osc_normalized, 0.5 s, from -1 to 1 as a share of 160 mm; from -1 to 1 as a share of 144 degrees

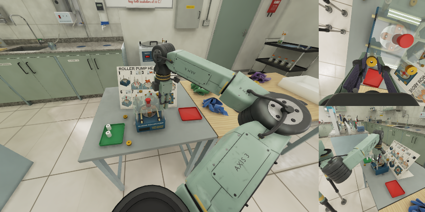R 659 -105 958, -1 0 -100, 97 26 0, 25. Base. Camera 240 -15 1312, 75 -13 -65, -18 -98 0

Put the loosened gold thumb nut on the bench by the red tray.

[-0.001, 0.001, 0.000, 0.003, 0.000, 0.446, 0.70, 0.000, 0.000, 0.000]
